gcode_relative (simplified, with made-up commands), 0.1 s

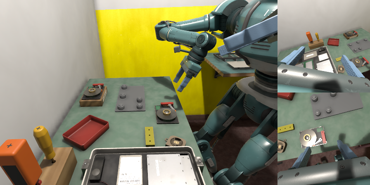R 348 -87 123, 44 -10 -89, -22 -98 1, 80. L 432 269 381, 81 -36 -46, -54 -78 -33, 110. Base. Camera 657 532 461, -17 -86 -49, -98 22 -3

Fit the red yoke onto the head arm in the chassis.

M2
